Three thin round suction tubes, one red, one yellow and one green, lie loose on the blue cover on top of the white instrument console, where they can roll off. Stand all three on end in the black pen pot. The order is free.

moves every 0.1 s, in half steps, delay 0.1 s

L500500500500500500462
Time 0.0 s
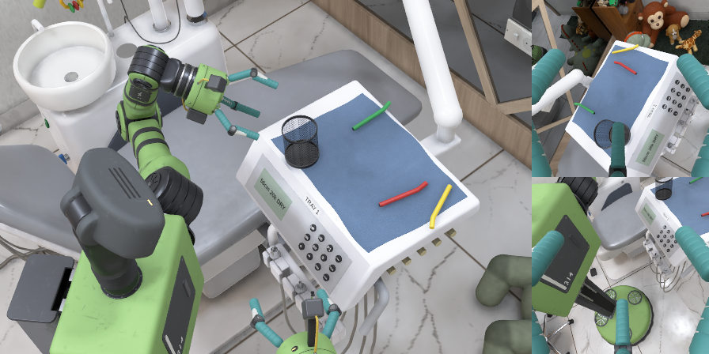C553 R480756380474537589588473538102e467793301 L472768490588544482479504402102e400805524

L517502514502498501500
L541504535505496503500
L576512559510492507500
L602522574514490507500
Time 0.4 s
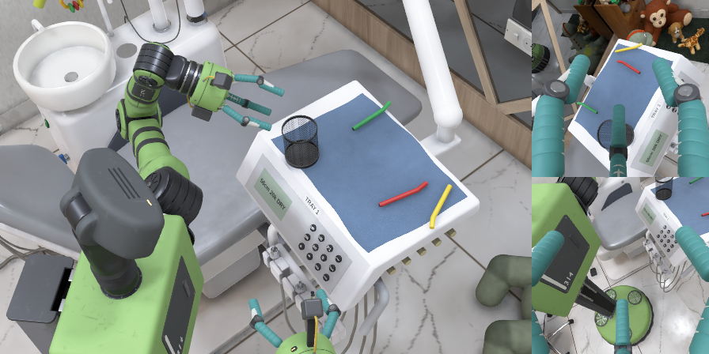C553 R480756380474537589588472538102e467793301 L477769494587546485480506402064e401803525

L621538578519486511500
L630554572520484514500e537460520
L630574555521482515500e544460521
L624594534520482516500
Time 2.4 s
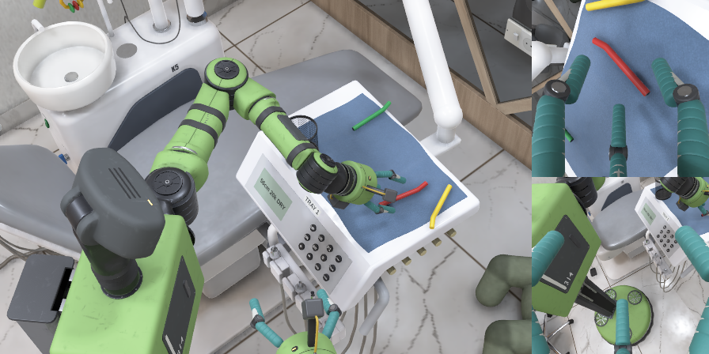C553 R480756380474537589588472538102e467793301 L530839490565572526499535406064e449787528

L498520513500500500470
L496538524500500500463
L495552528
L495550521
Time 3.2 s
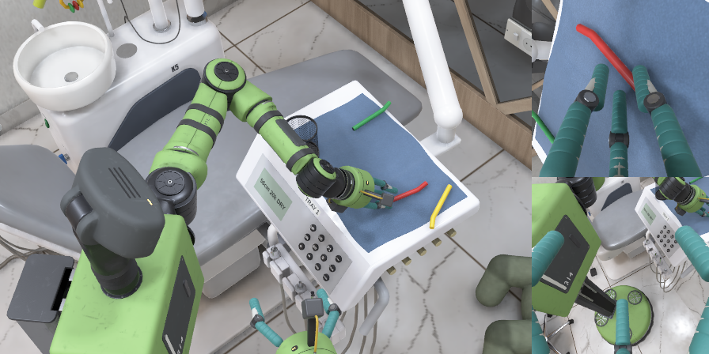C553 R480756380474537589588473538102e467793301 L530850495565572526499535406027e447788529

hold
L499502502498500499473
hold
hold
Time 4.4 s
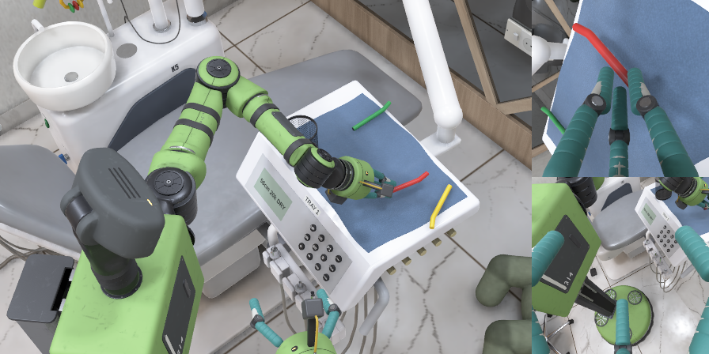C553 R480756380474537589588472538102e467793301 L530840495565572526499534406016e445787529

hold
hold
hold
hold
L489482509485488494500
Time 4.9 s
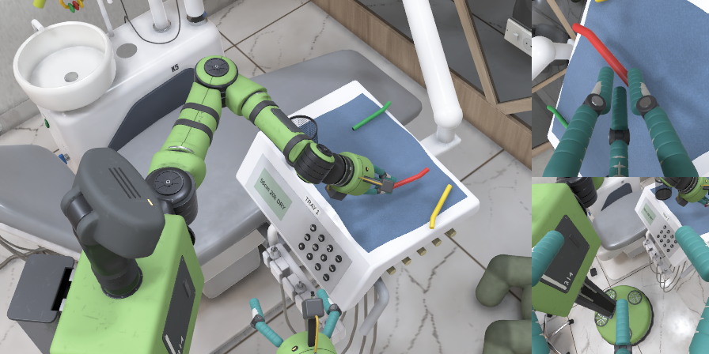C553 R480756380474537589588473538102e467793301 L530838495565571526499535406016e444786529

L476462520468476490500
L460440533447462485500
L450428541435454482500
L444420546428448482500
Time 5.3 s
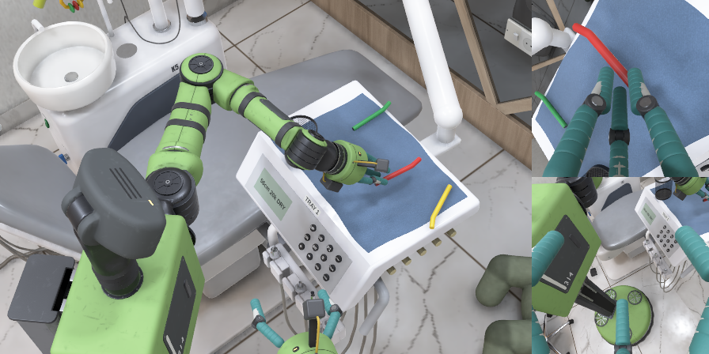C553 R481756380474537589588473538102e467793301 L526832498565573521514515402016e437785531

L444416549424444484500
L444418549421444487500e397516490
L444420549421442492500e411522488
L444424549421442495500e427526486
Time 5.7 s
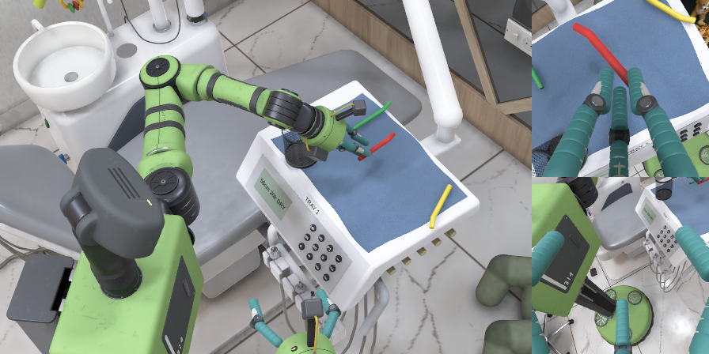C553 R480756380474537589588473538102e467793301 L515816508567574508547466419016e414786531

L443428548422442497500e440520485
L442436550421440502500e456520487
L442442550422440505500
L443452551423440510500
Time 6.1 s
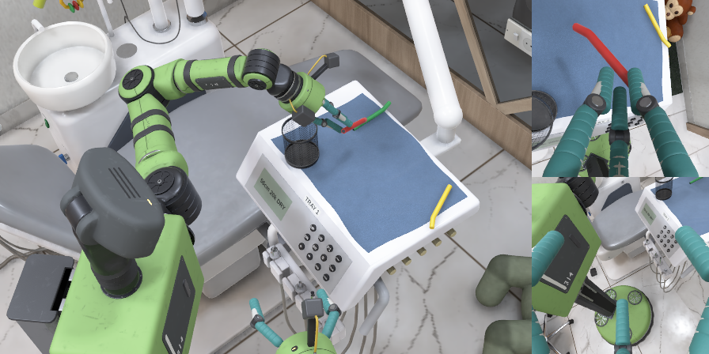C553 R480756380474537589588472538102e467793301 L507806515566575498567440455016e406789529

L443460551423440513500
L444470549424440516500
L444480549427440518500e478500493
L447492546433442520500e483502493
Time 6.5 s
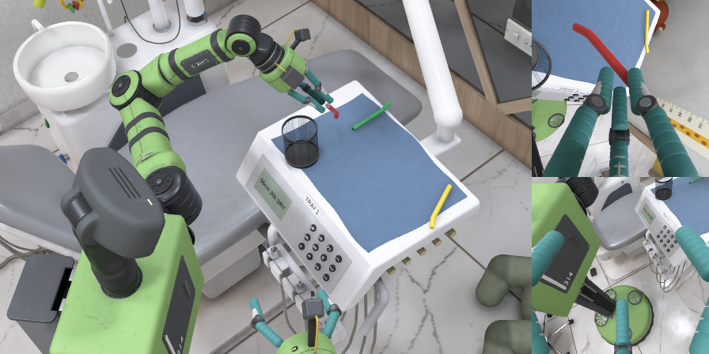C553 R480756380474537589588472538102e467793301 L496799524562577485578440516016e400790527

L452500542440448520500
L459508535450454519500
L466512528460464516500
L479510517475476512500
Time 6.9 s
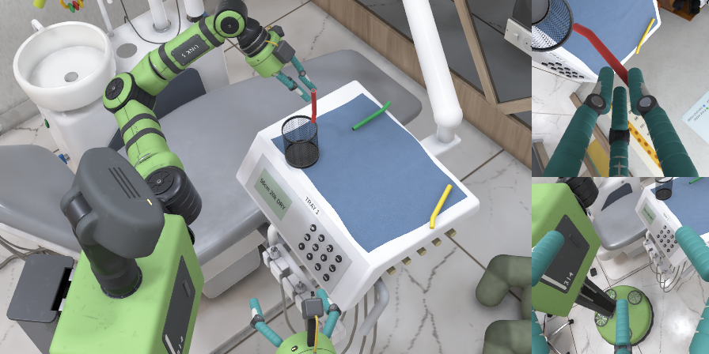C553 R480756380474537589588472538102e467793301 L489800531559578478574460554016e397790526

hold
L498502503
hold
hold
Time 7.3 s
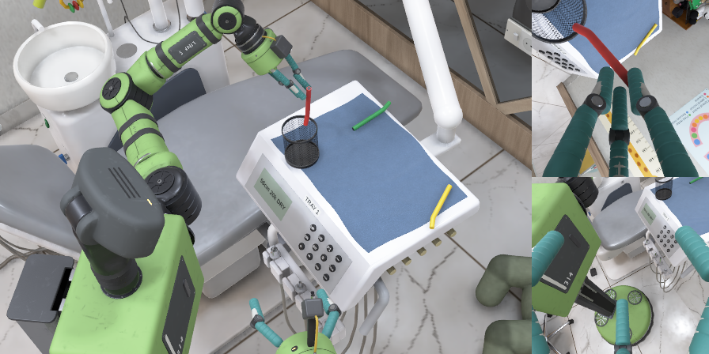C553 R480756380474537589588473538102e467793301 L487800532558578476572465559016e397790526

L500500500
L499518502
L498552503
L497586505499500497500e474530485
L495608507e468536480
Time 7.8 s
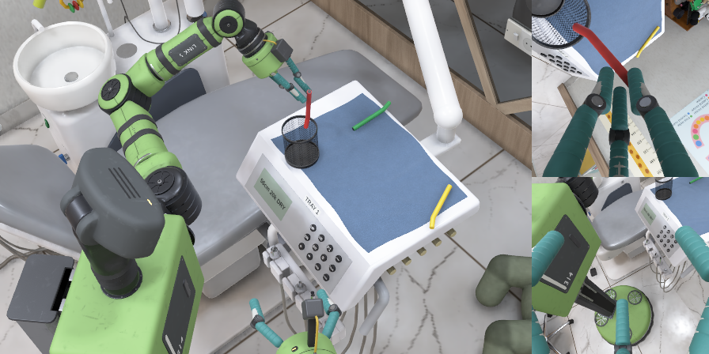C553 R480756380474537589588472538102e467793301 L487807533558578476572464559016e394791525

L494608505e472538481
L494594505e481532485
L495574504e486522488
L496554502e493514493
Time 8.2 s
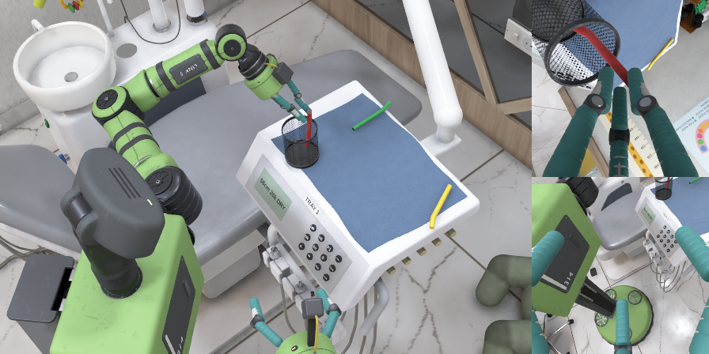C553 R480756380474537589588473538102e467793301 L487823534559577476572464559016e390797522

L497534501500500500510
L500518500
hold
hold
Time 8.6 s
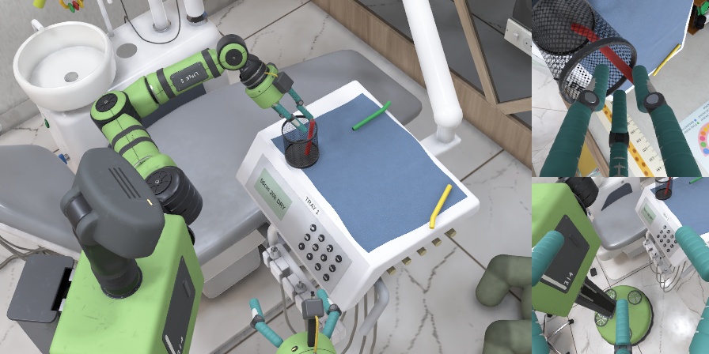C553 R480756380474537589588472538102e467793301 L486828534559577476572464559026e390798521

hold
hold
L493468503
L490438500506502499500
L511416483522510493500e507482507
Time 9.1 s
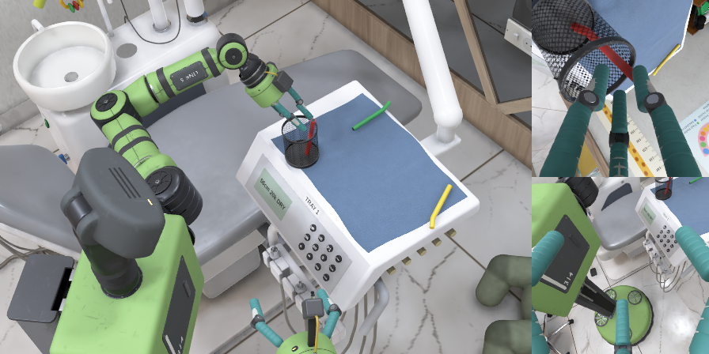C553 R480756380474537589588473538102e467793301 L486824534559577476572463559026e390797521

L540418459541522487516
L573438436560532483500
L596462423575536483538e551478528
L608488414581540488500
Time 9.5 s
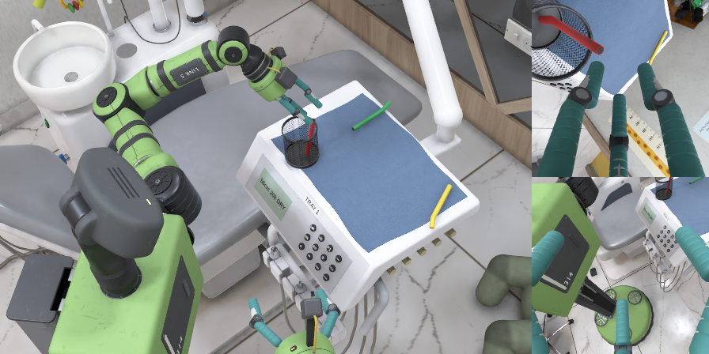C553 R480756380474537589588472538102e467793301 L495813526562578490575444534059e394793524

L611504412585540493500
L610518410585540500500
L610526410585540507500
L610536410584540516500
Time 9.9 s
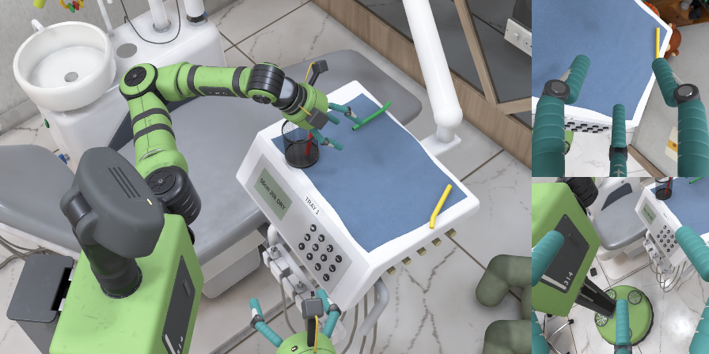C553 R480756380474537589588472538102e467793301 L511814513564576511577436492064e407788529

L609544412583538523500
L610554413581536531500
L609560412579534537500
L608564414576534545500e722520410
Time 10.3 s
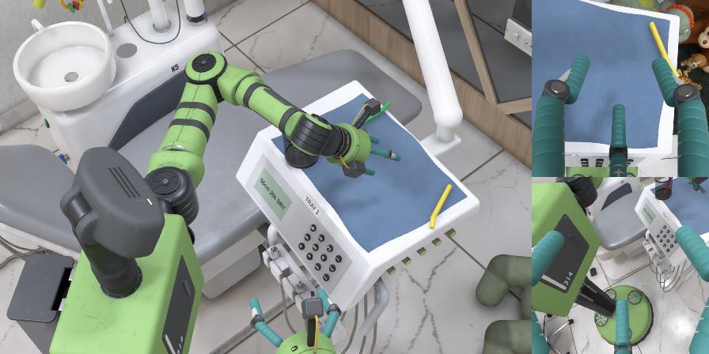C553 R480756380474537589588472538102e467793301 L529822498559574533577461449064e441784530

L604568416571534551500e698520388
L597564421565530554500e670514376
L587558429556526553500
L574550442545522548500
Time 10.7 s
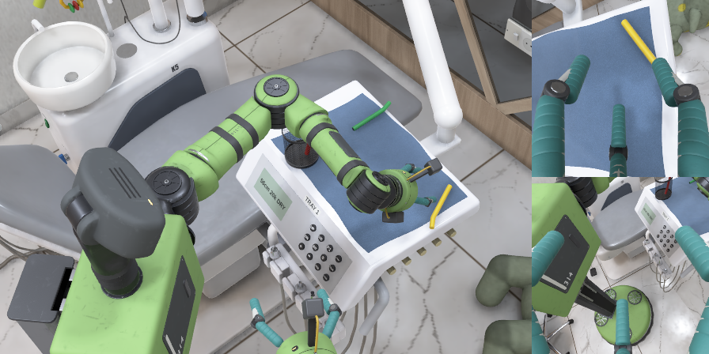C553 R480756380474537589588473538102e467793301 L548834482545571555568513428064e481788507

L558540455532518541500
L535526473520512528500
L517514490
hold
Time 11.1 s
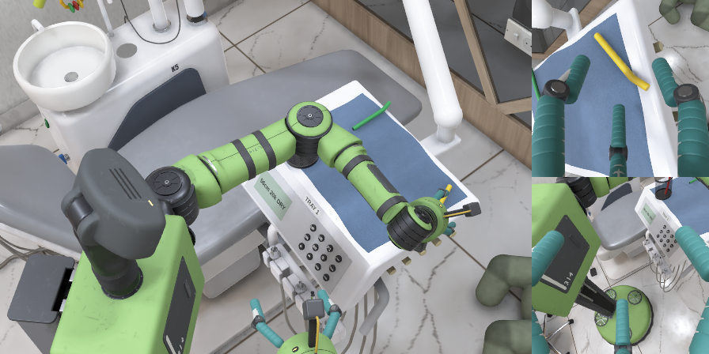C553 R481756380474537589588473538102e467793301 L555839476537569562557535426064e490789495

hold
hold
L500500500
L495510507500500500471
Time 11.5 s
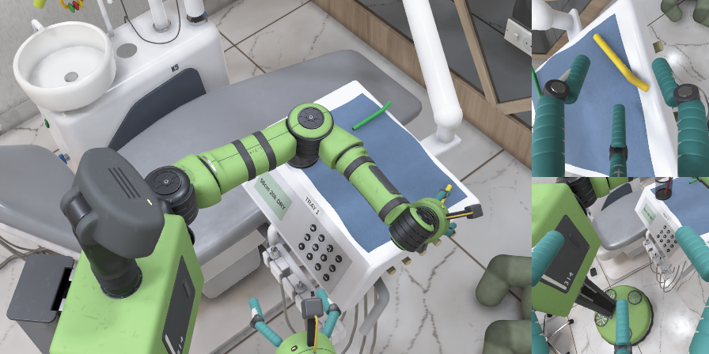C553 R480756380474537589588472538102e467793301 L555839476536569562557536426064e491789494

L488528518
L482542526500500500464
L483550525
L490546515498500499500
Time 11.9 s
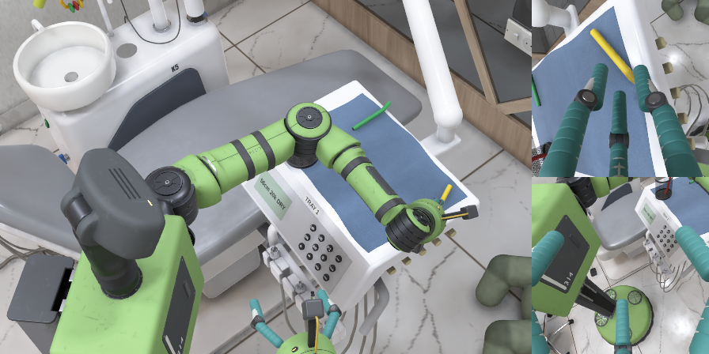C553 R480756380474537589588472538102e467793301 L554844479536569562557536426027e490791496

L494538508
L499526502
hold
hold
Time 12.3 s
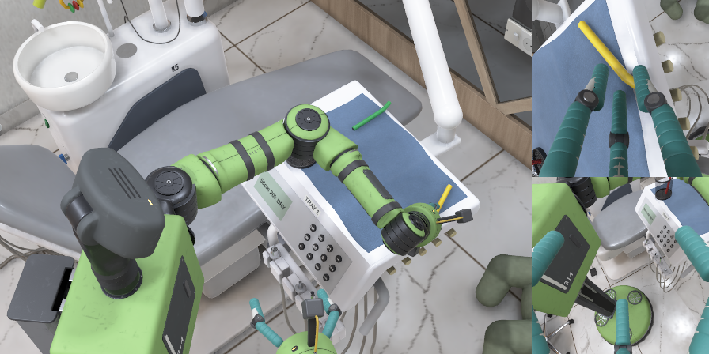C553 R480756380474537589588473538102e467793301 L553850480537570562557536426027e489794497

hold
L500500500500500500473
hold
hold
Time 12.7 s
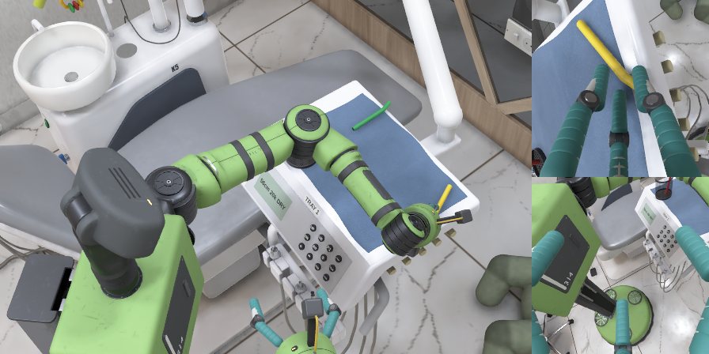C553 R480756380474537589588472538102e467793301 L553850480537570562557536426017e489794497

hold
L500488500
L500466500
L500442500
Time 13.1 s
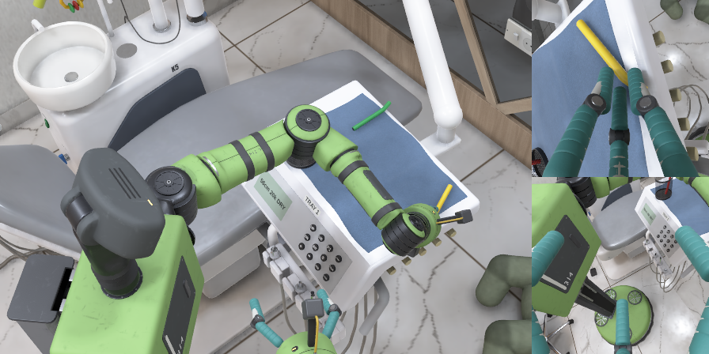C553 R480756380474537589588473538102e467793301 L553849480537570562557536426016e489793498

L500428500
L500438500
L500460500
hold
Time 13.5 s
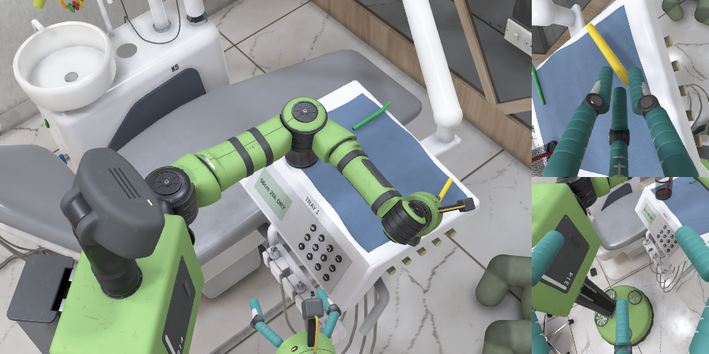C553 R480756380474537589588472538102e467793301 L553839480537570561557535426018e488790499

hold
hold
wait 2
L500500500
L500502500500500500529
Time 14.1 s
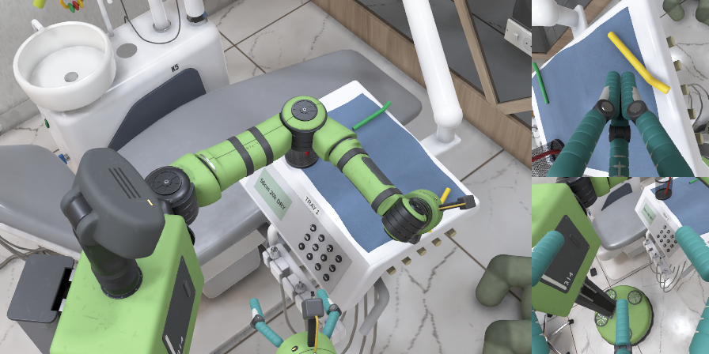C553 R480756380474537589588472538102e467793301 L553838480537570562557536426002e488789499

L496518495
L492542490500502500525
L492556487500504500500
L492558490
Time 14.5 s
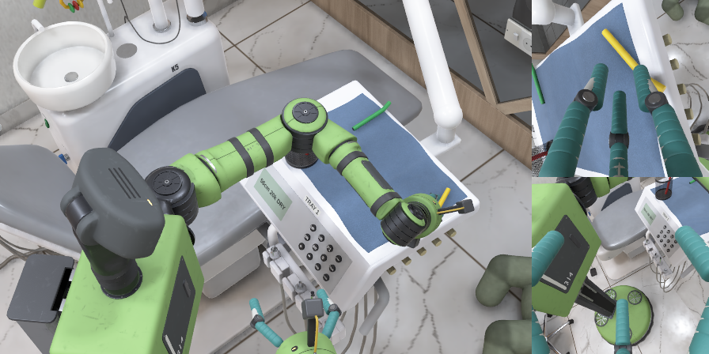C553 R480756380474537589588472538102e467793301 L552843479537570561556536425027e488791498

L496548495
L498538496
L498524499
hold
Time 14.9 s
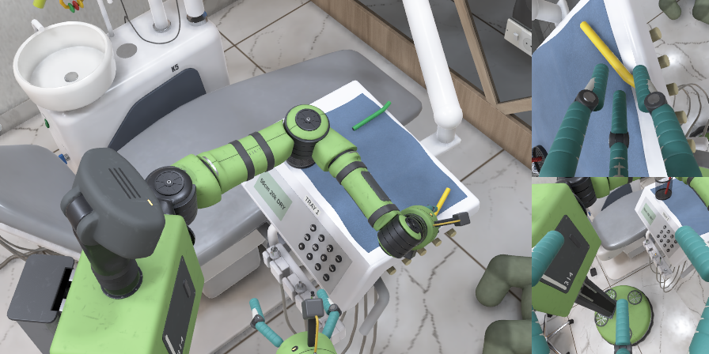C553 R480756380474537589588473538102e467793301 L551850478538570561556536425027e489794498

hold
L500500500500500500472
L500500500
hold
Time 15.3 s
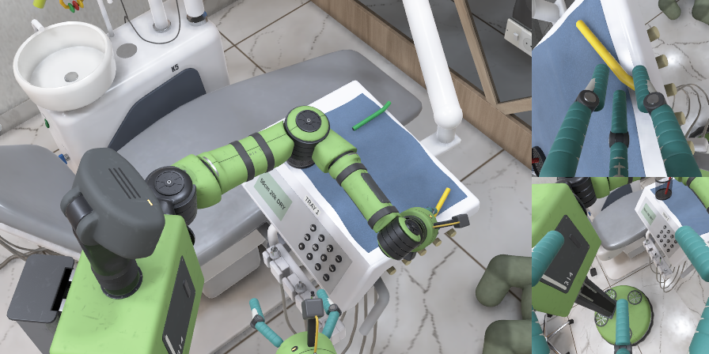C553 R480756380474537589588472538102e467793301 L551850478538570561556536425020e489794497

hold
L500498500
L500482500
L500458500
L500438500
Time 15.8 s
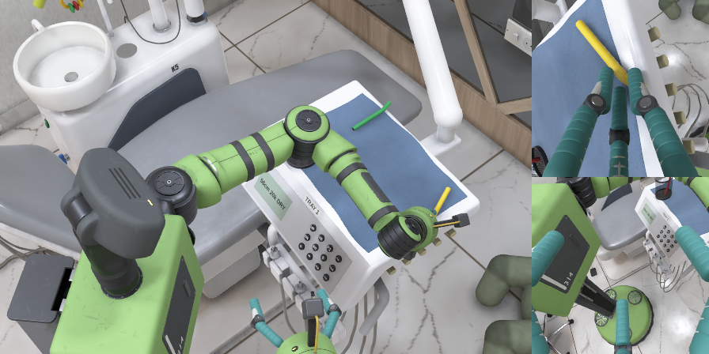C553 R480756380474537589588473538102e467793301 L551848478538570561556536425016e488793498

L500428500
L500444500
L500466500
hold
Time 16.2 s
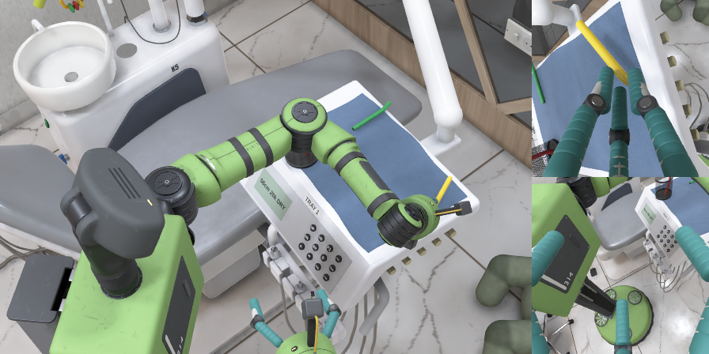C553 R480756380474537589588472538102e467793301 L551838478538570561556536425016e488790499

hold
hold
hold
L479480517489492485500
L457458534474484468500
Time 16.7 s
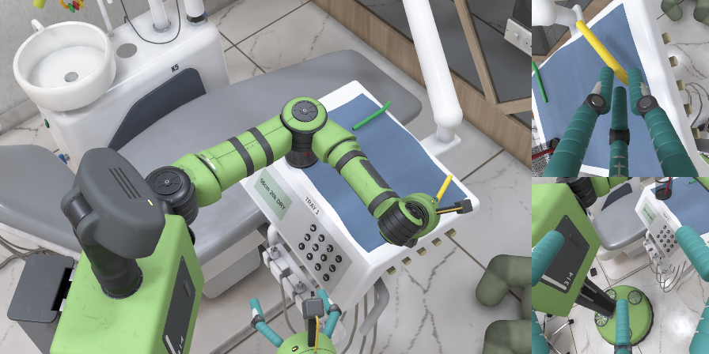C553 R480756380474537589588473538102e467793301 L551838478538570561556535425016e488789500

L434434554455474452500
L418422567444468444500
L408414575433464442500
L401412578426460445500
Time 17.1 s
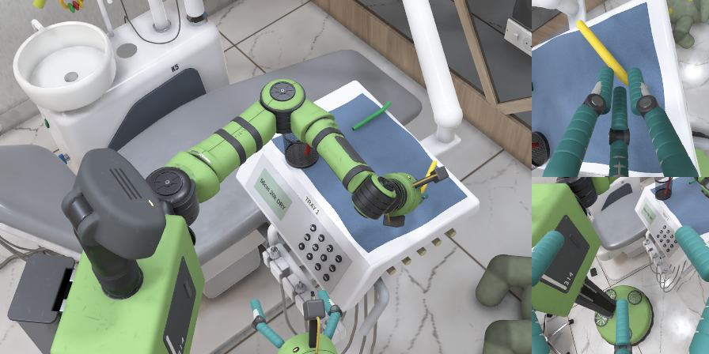C553 R480756380474537589588473538102e467793301 L541827487549572549571500430016e469786518

L401414578422458451500
L402416576417456458500
L401420578414454466500e300498537
L401424578412454473500e310512515
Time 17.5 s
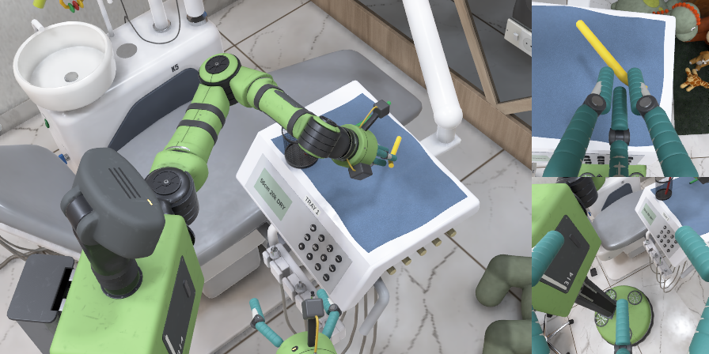C553 R480756380474537589588473538102e467793301 L527815498559575531578458454016e444784529

L400430579410452482500e337532497
L401436580409452488500
L401444580409450498500
L404452580412450505500
